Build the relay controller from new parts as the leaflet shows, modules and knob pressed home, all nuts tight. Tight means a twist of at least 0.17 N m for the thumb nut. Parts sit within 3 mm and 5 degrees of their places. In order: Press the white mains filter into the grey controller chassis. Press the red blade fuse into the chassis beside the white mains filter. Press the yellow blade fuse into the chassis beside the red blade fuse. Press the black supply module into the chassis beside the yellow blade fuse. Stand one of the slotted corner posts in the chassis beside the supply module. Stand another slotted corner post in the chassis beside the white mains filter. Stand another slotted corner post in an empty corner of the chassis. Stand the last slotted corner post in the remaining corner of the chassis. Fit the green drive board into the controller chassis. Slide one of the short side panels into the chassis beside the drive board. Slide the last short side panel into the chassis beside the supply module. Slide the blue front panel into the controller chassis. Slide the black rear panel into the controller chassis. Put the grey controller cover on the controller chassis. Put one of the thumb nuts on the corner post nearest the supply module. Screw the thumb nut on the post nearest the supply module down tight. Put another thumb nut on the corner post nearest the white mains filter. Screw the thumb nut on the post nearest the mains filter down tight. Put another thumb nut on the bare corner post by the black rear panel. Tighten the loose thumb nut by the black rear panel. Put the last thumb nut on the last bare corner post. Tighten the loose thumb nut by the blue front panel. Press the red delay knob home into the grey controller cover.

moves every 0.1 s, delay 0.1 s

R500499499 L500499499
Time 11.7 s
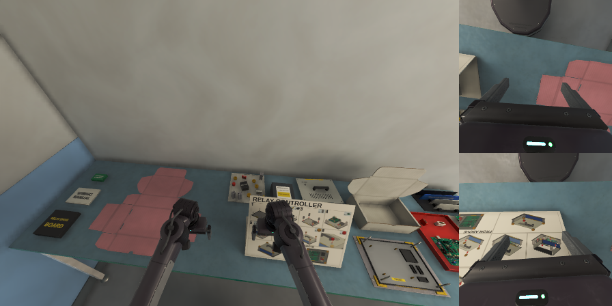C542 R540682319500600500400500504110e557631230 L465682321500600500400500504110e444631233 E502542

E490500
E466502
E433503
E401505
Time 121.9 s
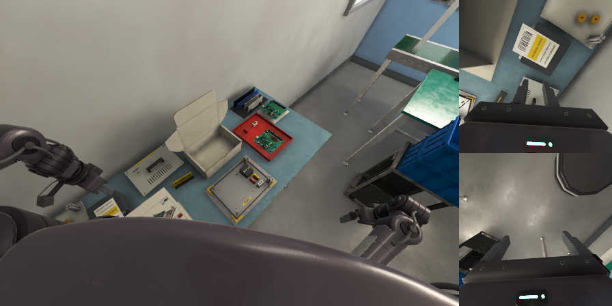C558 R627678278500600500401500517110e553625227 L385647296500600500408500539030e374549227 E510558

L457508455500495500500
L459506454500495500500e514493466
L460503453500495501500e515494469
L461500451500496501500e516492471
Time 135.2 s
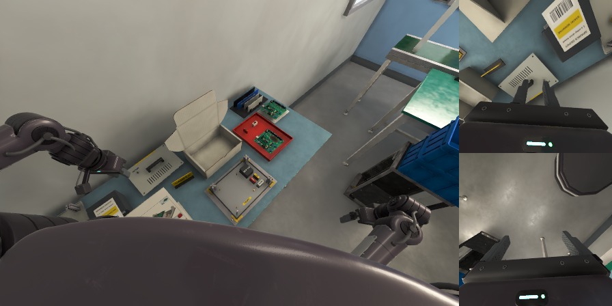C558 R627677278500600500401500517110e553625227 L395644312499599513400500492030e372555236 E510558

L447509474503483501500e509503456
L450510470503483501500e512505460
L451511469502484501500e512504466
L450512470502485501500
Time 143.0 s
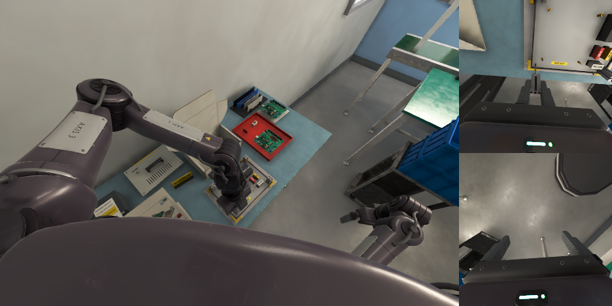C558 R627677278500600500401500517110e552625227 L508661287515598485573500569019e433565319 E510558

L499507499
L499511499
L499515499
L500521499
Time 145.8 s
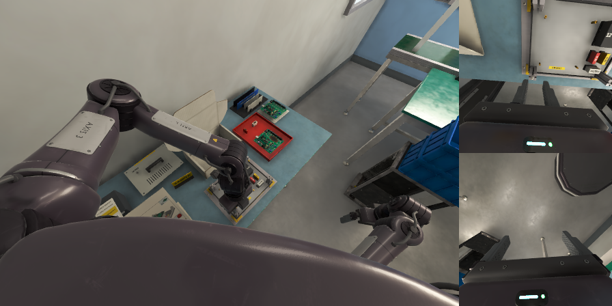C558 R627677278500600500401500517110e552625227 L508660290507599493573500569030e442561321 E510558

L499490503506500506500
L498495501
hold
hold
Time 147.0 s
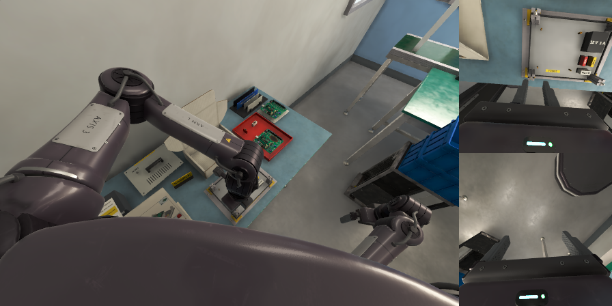C558 R627677278500600500401500517110e552625227 L508656292500600500573500569030e447560321 E510558

hold
R499498501
R500497505500499499500
R501496510501498497500
R501495513501497496500
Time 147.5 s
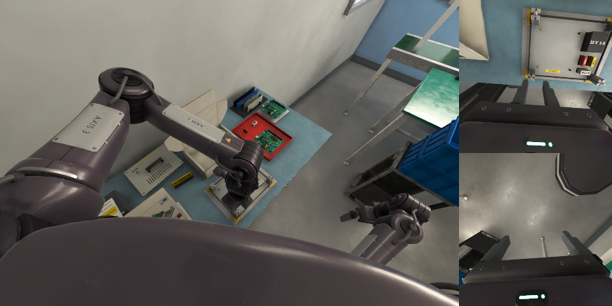C558 R627677280502600500401502516110e553625226 L508656292500600500573500569030e446560321 E510558

R500493516501496496500
R499491520501495496500
R498491525501494495500
R497491527501493494500
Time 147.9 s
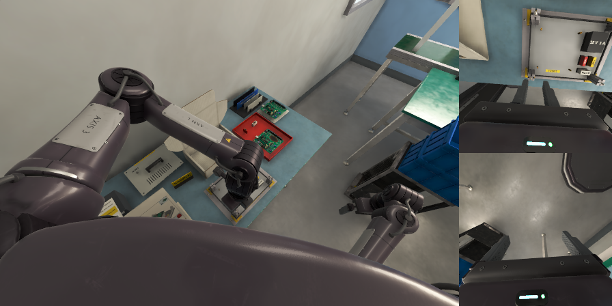C558 R627673290508600502401508508110e558625226 L508656292500600500573500569030e446560321 E510558

R495490529502492493500
R491490530502492493500
R487491531502491493500
R484493531502490493500
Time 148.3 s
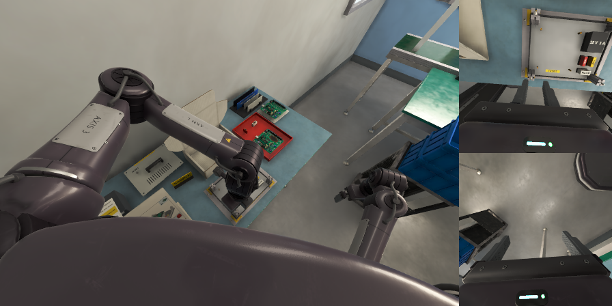C558 R624670303519598506402519496110e565625224 L508656292500600500573500569030e446560321 E510558

R480495530502489493500e521496503
R475498527501488493500e522496503
R471502523501487494500e522495501
R467506519500487495500e523494500
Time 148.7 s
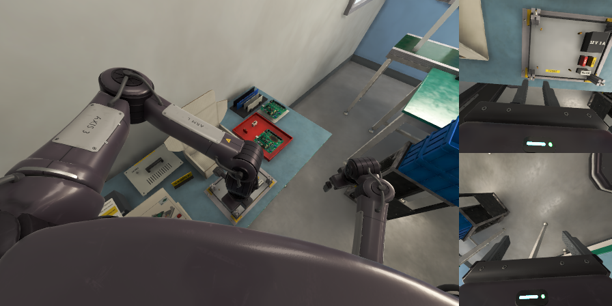C558 R613669315527596511407529478110e575623224 L508656291500600500573500569030e446560321 E510558

R465508515500486495500e524492501
R465510511500485495500e527491502
R466512507500483496500e529489503
R469514502500482497500e531486505 L499499499
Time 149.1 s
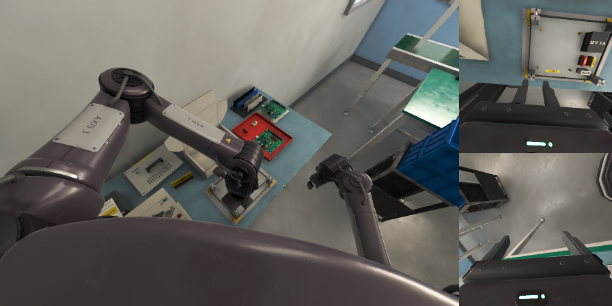C558 R599675321532593517417536458110e587619224 L508657291500600500573500569030e447560321 E510558

R475513501500480498500e535482508
R484507504501478499500e539477513
R494499508502478500500e541471516
R505493508501479501500e540466516
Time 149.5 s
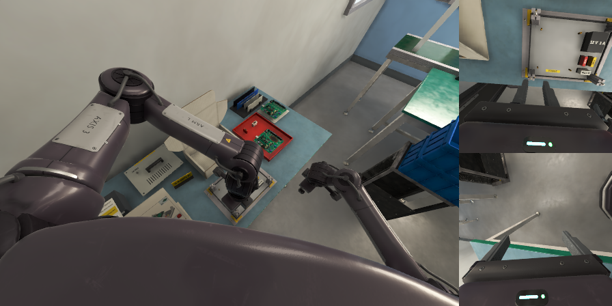C558 R591678323527592528435539434110e604608228 L508656291500600500573500569030e447560321 E510558

R514491501499480501500e538461515
R522492490495483502500e536457511
R530493478492487502500e532454507
R537492468489491502500e528453501
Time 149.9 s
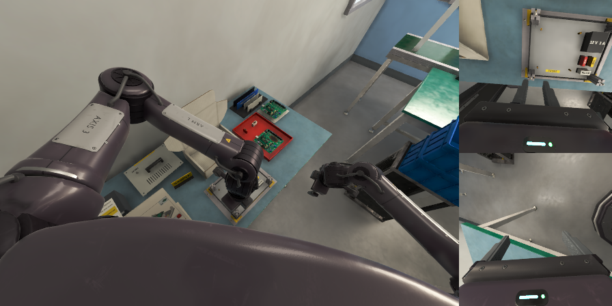C558 R601676319518594527454533418110e620589232 L508656291500600500573500569030e446560321 E510558

R542490458487495503500e524452496
R541486455487499503500e519454494
R530484463490501503500e512463496
R515484478494501502500e507473500
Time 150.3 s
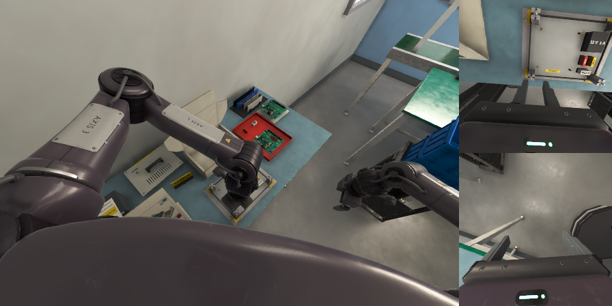C558 R618670301513599511456515412110e628569229 L507656291500600500573500569030e446560321 E510558

R504486490497501501500e504482503
R500487496498501501500e502488505
R499488496498501501500e502490502
R500489494499501501500e501491501
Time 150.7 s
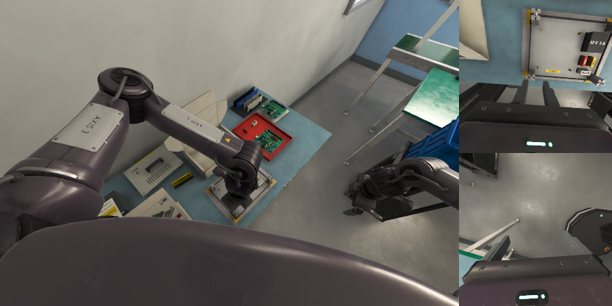C558 R620665298511599507454511412110e630562229 L507656291500600500573500569030e446560321 E510558

R500490492499502502500e501491499
R500490492499502502500e501491499
R499491492499502501500e501492499
R498492492499503501500e501493499
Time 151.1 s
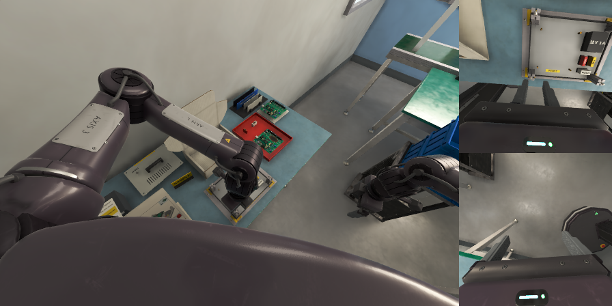C558 R620661295509599505451509413110e631557228 L507657291500600500573500569030e446560321 E510558

R499493491499503502500e501493498
R498494491499503502500e501494497
R497495491499503502500e500497498
R497495491498503502500e501497498
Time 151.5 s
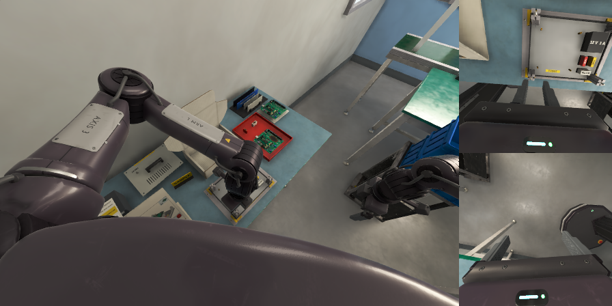C558 R619659291506600503447506416110e631554226 L507656291500600500573500569030e446560321 E510558

R497496491498502502500e501497498
R497496493499502502500e501497498
R496497493500502502500e501498498
R496497494500502502500e501499498
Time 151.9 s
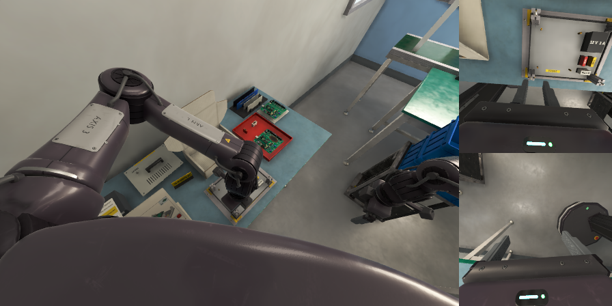C558 R618658288503600501444502417110e631553224 L507657291500600500573500569030e446560321 E510558

R496497495499502502500e500499500
R497498495e501500501
R497499496500501501500e501500501
R497498497500501501500e500500501
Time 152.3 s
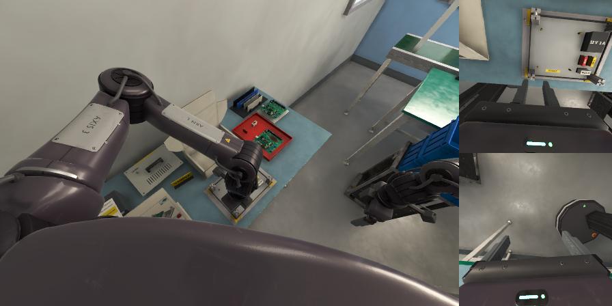C558 R617657286501600500442500419110e631553222 L507657291500600500573500569030e446560321 E510558

Re500499502
R498499498
hold
hold
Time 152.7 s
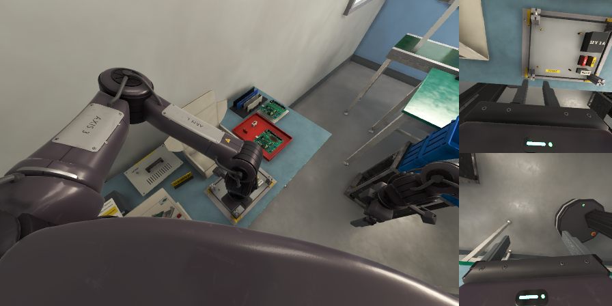C558 R617657286500600500441500419110e631553222 L507657292500600500573500569030e446560321 E510558

hold
hold
hold
R498498499
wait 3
B500499502
B501495508
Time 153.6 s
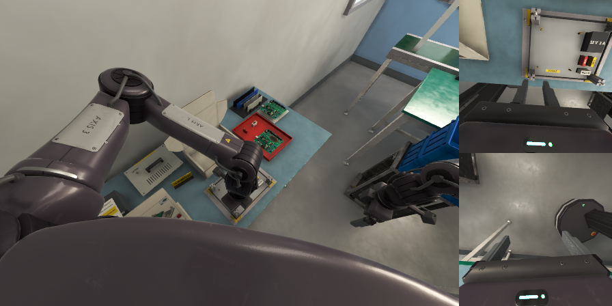C558 R617657286500600500441500419110e631553222 L507657292500600500573500569030e446560321 E510558

B502490515
B502486523
R500500500 B503482529
B504477536
